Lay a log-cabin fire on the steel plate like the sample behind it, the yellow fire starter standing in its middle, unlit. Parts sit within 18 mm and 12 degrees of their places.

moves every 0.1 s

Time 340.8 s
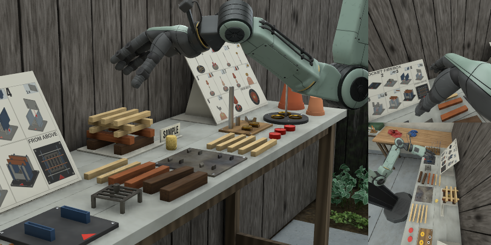C513 R466550578426565484462479590115t519487648i527625649m505626650r484626645e591562595

hold
Rm500498500
Ri497500500m500477498r500488501
Ri495500500m501448482r500451492
Ri493500499m502435455r502430465
Rm502452449r503439437
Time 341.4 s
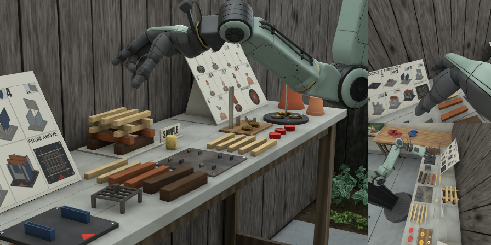C513 R466550578426565484462479590087t519487648i521622649m506563620r483564625e591562595

Rm502479463r504471444
Rm501495485
Rm501498492r500500491
Ri499500500m500500494
R501500500500499499500t500503501i500497500
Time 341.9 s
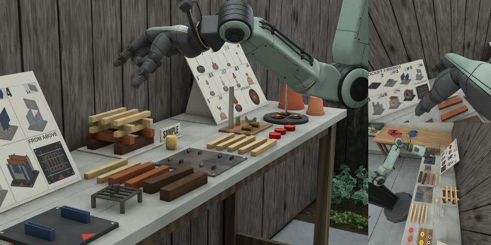C513 R466551578426565484462479590080t520487647i519620650m508552590r487548580e591562595

R502501500501497497500t500507501i500494500
R504502500502494493500t500510501i500491500
R506503499504491490500t500511501i500491500
R507502499505489489500t500510500i500490500
R507502499505488488500t500511500i500489500
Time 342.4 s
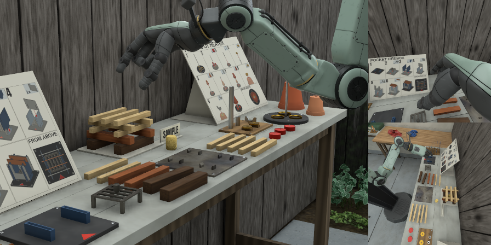C513 R470552577440577478446481582058t520502649i520606650m508553589r487548580e590562596

R507502498506488488500t500510500i500489500
R507502498507488489500t500510500i500489500
R506501498507489490500t500510500i500489500
R506501498508489490500t500509500i500489500
R507502497508488490500t500509500i500495500
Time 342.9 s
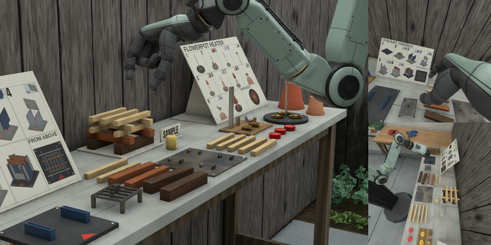C513 R474554576463590479426484565035t520517649i520589650m508553589r487548580e585561595

R507502497509488490500t500510500i500495500
R507502498509488491500t500510500i500496500
R507502497510488491500t500502499i500493499r500500499
R507502497510488492500t501511498i502484497m500500497r500500497
R508503496511488492500t500501500i500499500m500500501r500500499
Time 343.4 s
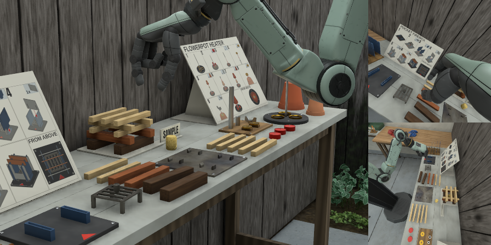C513 R479556574482598490411488544017t520529648i521577649m508553588r487548578e580560593

R508504496511488493500t500504500i500498500m500500501
R508504496511487494500t499498501i498508502r500500502
R508505496512487494500i499504500r500500501
R508505496512488495500
R508506496512488496500i500501500
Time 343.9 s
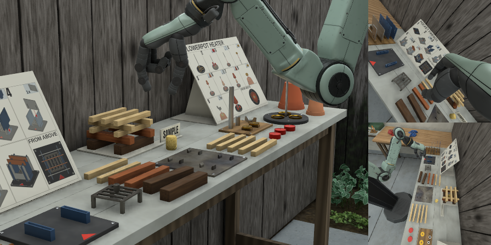C513 R484558573493599510402491519021t519528649i520584650m508553590r487548580e579559591

R509507496512487496500
R510507496513487497500
R510508496513487498500
R509509496512487498500
R509510496513487499500
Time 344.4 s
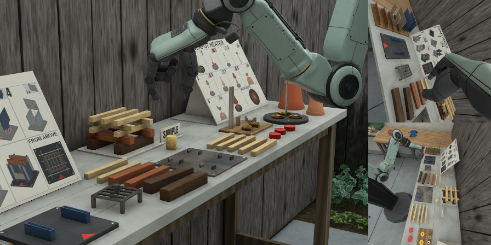C513 R489563572493594533400495492021t519528649i520584650m508553590r487548580e583560591

R510511496513487500500
R511511496513487501500
R511510496513487501500
R511509497512486502500
R510508497511487502500
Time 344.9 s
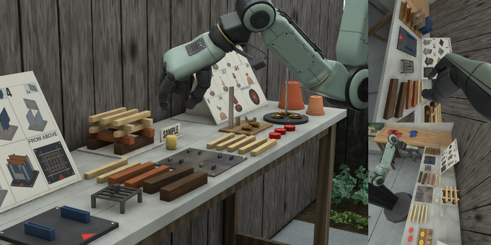C513 R494568570480583551406498466021t519528649i520584650m508553590r487548580e593563594

R509507497510489502500
R507505498508491502500
R504503499505494502500
R502502500
R501501500501499500500
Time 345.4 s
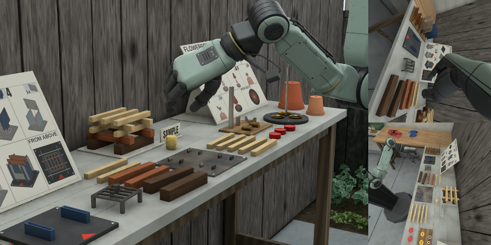C513 R497569570471577557411500455021t519528649i520584650m508553590r487548580e600564598

hold
hold
hold
B501500496
B502500490
B503500483
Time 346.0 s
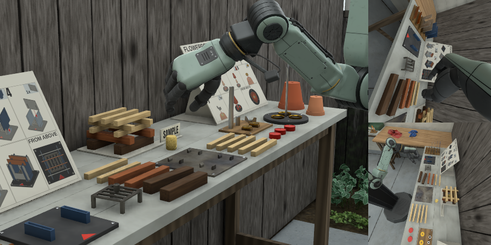C513 R496569572472576558410500456021t519528649i520584650m508553590r487548580e600564598

B504500477
R500500501 B506500470
B507500464
B508500459
R500500501 B509500455
